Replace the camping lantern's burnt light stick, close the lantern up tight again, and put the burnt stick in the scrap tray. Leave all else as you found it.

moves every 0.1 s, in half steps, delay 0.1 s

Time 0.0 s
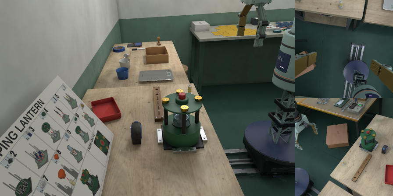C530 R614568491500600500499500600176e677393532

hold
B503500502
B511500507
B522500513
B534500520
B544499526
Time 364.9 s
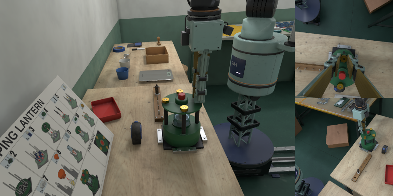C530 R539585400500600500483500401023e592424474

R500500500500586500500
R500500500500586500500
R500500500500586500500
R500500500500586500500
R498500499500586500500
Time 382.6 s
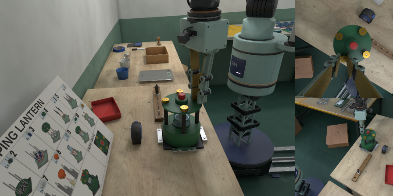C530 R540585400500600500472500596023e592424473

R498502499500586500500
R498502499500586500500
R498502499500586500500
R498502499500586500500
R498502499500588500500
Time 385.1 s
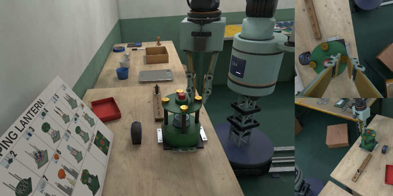C530 R539585400500600500595500468031e592424473

hold
R500502500500486500500
R499500502500454500500
R500500500500426500500
R500500500500416500500
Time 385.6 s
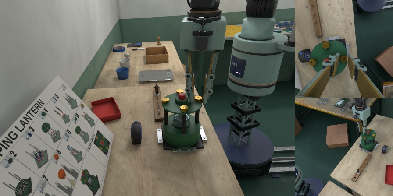C530 R539585400500600500599500488031e592424473

R500500500500416500500
R500498500500416500500
R500500500500416500500
R500500500500416500500
R500500500500414500500
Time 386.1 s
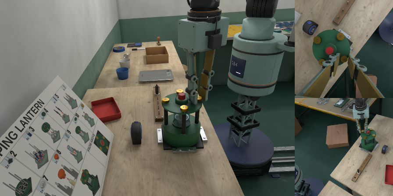C530 R539585400500600500584500554031e592424473

R500498500500414500500
R500498500500422500500
R500500500500450500500
hold
R500500500500498500500
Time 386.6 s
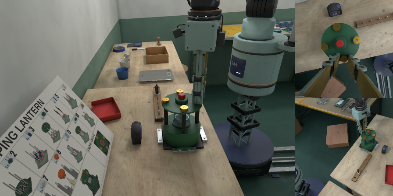C530 R539585400500600500531500595031e592424473

hold
R500500500500500500469
hold
hold
hold
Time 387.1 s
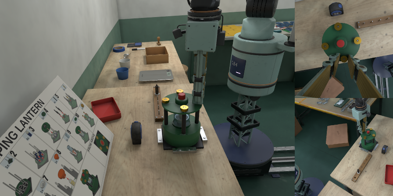C530 R539585400500600500531500595024e592424473

hold
hold
R500500500500504500500
R500500500500516500500
R500500500500528500500
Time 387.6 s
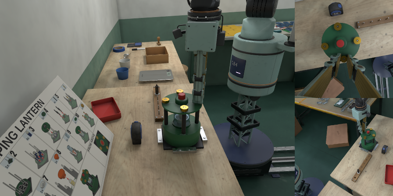C530 R539585400500600500534500594023e592424473

R500500500500536500500
R500500500500538500500
R500500500500526500500
hold
hold
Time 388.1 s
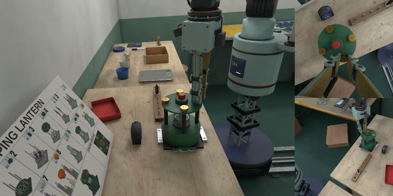C530 R539585400500600500554500584024e592424473

hold
hold
hold
hold
hold
R500500500500502500512
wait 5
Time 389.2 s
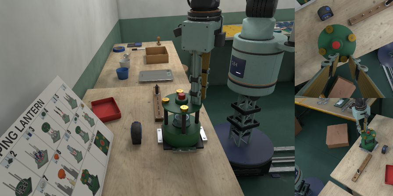C530 R539585400500600500555500584036e592424473

R500492500
R500474500
R498452504
R495436509
R487440529500498500497
R474458559
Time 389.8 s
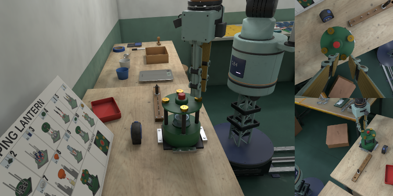C530 R539577401500600500555500584036e594420477

R464480583
R459492594501498498500
R459498598
R458500600
R458500600502498501500
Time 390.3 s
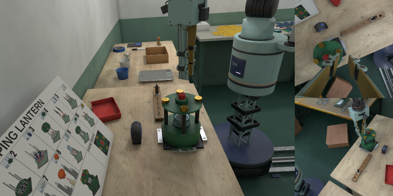C530 R530571421500600499553501585033e591412491

R458500600
R458502600502498501500
R458508600504498500500
R459512598504498500500
R460520596
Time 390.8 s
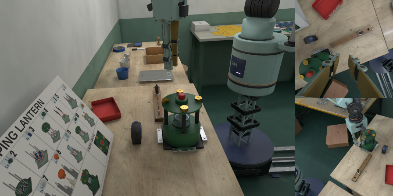C530 R519572449500600499552501586033e585407507

R461532594504498502500
R462544588504496502500
R466558579
R470574568
R478586552502498501500
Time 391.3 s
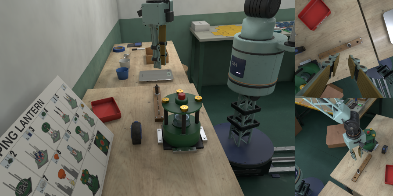C530 R509582472501600499550501587033e574411515

R485594533
R494582517
R499562506504498502500
R502536501
hold
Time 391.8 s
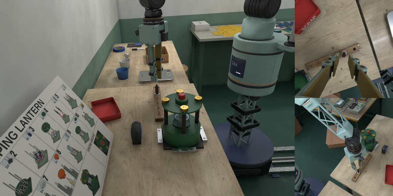C530 R506601478501600499549500587033e564419512

hold
hold
hold
R500520500
R500538500
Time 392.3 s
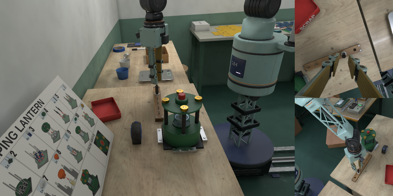C530 R506603478500600500548500588033e563420511

R498554499
R498554499
R500544500
R500532500
R502514501
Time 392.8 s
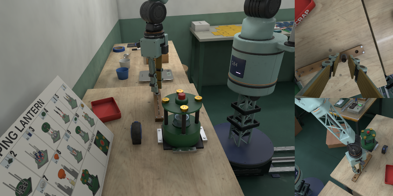C530 R506614478501600500548499588033e557427507

hold
hold
R500498500499500502476
hold
hold
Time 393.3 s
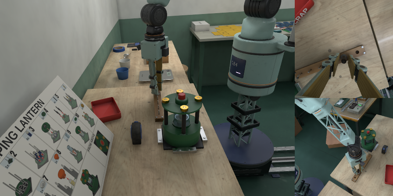C530 R506616478500600500548500588033e556428507

hold
hold
hold
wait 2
R500490500
R500476500
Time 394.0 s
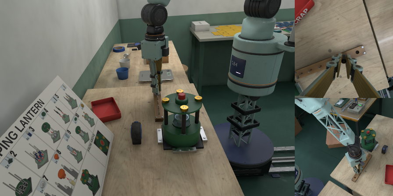C530 R506616478500600500548500588014e556428507

R500456500
R500442500
R500422500
R498408499501498498500
R488410494
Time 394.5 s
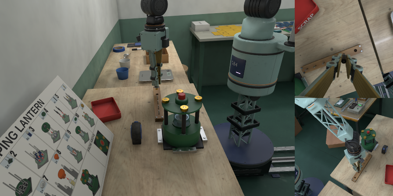C530 R506602478499600500548501588014e565418512

R472428485
R443458471
R417478460501498498500
R401496452
R399502451
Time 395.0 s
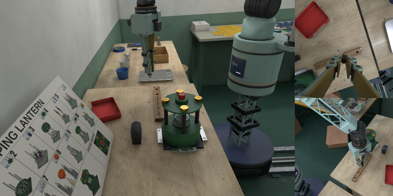C530 R494588472501600501547499588014e563420511

R398504450
R397504452497498505500
R397504452
R399504451
R399504451497498505500
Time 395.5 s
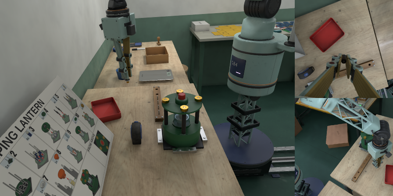C530 R471588460502600501546498589014e552433506

R400510453
R414526461
R433548468
R462572483497498505500
R483584494
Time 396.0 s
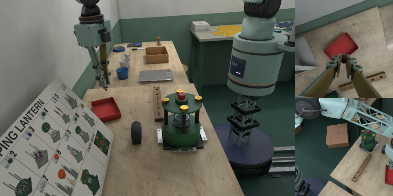C530 R448593449502600501545498589014e537456499

R497576501
R500554500
R500528500
hold
hold
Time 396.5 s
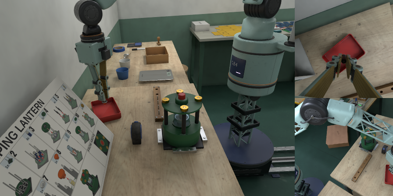C530 R447607449500600500544500590014e535460497

hold
R500516500
R502532501
R500540500
R500534500
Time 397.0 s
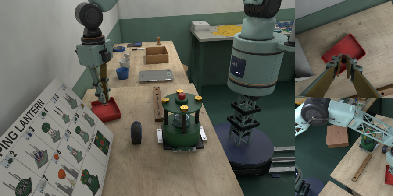C530 R447610449500600500544500590014e534462497

R500526500
R500522500
R500512500
hold
hold
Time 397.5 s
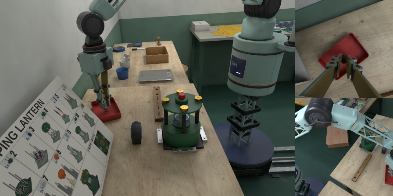C530 R447617449500600500544500590015e532465496

R500500500500500500519
hold
hold
hold
hold
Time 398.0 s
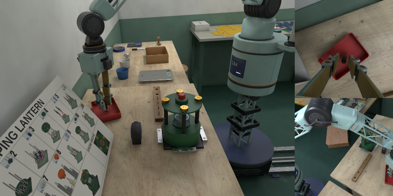C530 R447617449500600500544500590034e532465496

hold
R500492500
R500476500
R500450500
R500426500
R502410501501500498540
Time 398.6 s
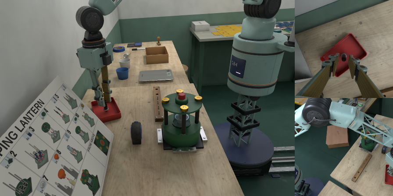C530 R447608449499600500544501590034e535460497

R506402505501500498540
R520406513501500498540
R542416524501500498534
R558430532
R567446536
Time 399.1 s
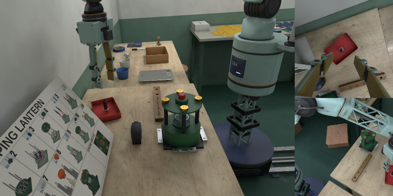C530 R454586453499600500544501590081e545442503

R560462533
R545474525
R527486514
R512496506
hold
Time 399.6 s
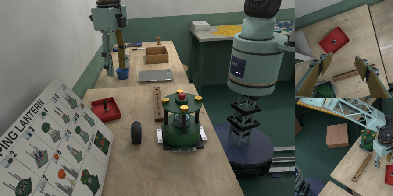C530 R464579458499600500544501590081e552431507

hold
hold
hold
hold
hold
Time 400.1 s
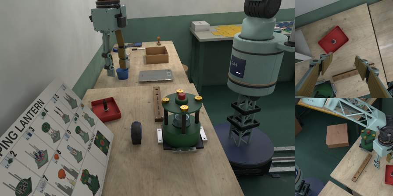C530 R464579458500600500544500590081e552432507

hold
hold
hold
hold
hold
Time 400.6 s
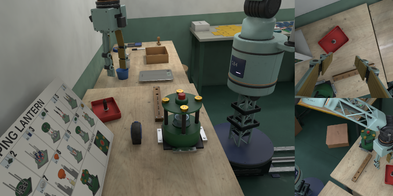C530 R464579458500600500544500590081e552432507

done
